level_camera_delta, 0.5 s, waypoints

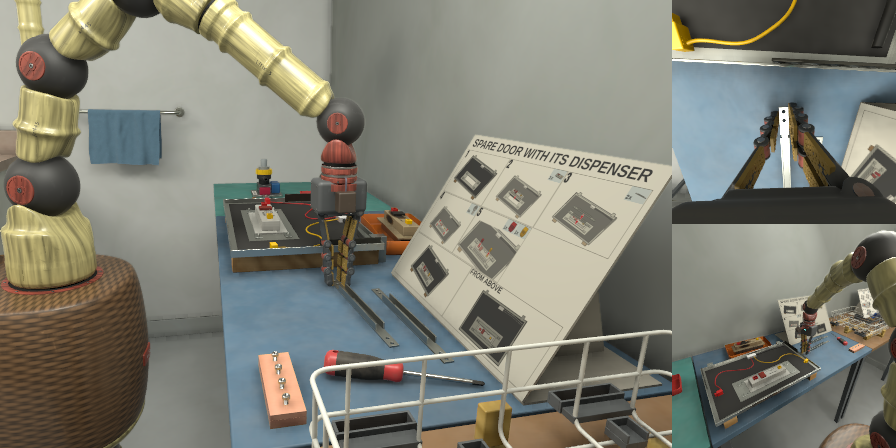R 9 322 874, 0 100 0, 94 0 33, 15. Camera 301, 1 25 97, 100 -2 0

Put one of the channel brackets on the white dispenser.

R501470499500500500485
